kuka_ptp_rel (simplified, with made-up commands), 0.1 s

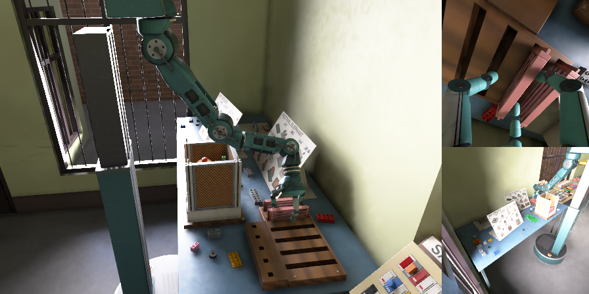R joints 17 29 52 -41 -76 -92, 499 -199 829, 0 0 -100, 11 99 0, 74, tips 0 -44 153, 40 23 153, -40 23 152. Torso joints 788. Base. Camera 27 -1043 1565, 21 87 -44, 97 -24 -1

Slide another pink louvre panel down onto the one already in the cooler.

GRIP(71.2)
SET_thumb({thumb_x 0.0, thumb_y 4.4, thumb_z -0.9})
